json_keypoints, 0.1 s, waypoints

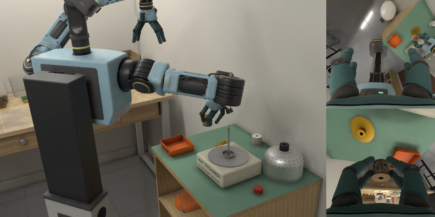R 442 -342 150, 16 30 -94, -88 48 1, 23, tips 19 -20 131, 19 19 131, -19 27 132, -19 -25 132. L 473 -46 495, 0 0 -100, 0 -100 0, 112, tips 19 66 131, 19 -66 131, -19 -66 131, -19 66 131. Base. Camera -893 -774 813, 82 41 -39, 42 -91 -6
{"right": {"points": [423.1, -378.6, 262.4, 460.8, -352.5, 149.4, 423.3, -332.1, 149.7], "thumb": [18.8, -19.7, 131.3], "index": [18.6, 19.2, 131.1], "middle": [-18.6, 26.6, 132.4], "ring": [-18.6, -25.3, 132.2]}, "left": {"points": [473.5, -46.6, 615.2, 473.4, -112.2, 495.1, 473.3, 19.5, 495.4], "thumb": [18.6, 66.1, 131.0], "index": [18.6, -66.1, 131.0], "middle": [-18.6, -66.1, 131.0], "ring": [-18.6, 66.1, 131.0]}, "base": [0.0, 0.0, 0.000]}

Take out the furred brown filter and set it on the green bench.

{"right": {"points": [446.6, -360.6, 220.7, 484.6, -335.1, 107.7, 446.9, -314.6, 107.8], "thumb": [18.8, -19.6, 131.7], "index": [18.6, 19.5, 131.2], "middle": [-18.6, -13.9, 112.9], "ring": [-18.6, 14.1, 112.7]}, "left": {"points": [473.0, -45.7, 615.1, 472.8, -111.5, 495.1, 472.8, 20.2, 495.2]}, "base": [0.1, 0.2, 0.000]}
